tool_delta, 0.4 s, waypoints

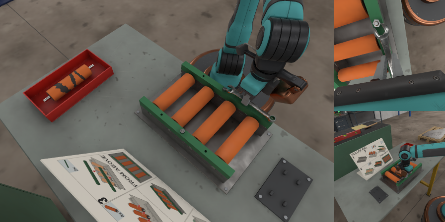R 234 540 355, 0 100 0, 72 0 70, 13. Camera 650, -2 86 50, 100 2 0

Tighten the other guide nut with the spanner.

R499501508500504498487
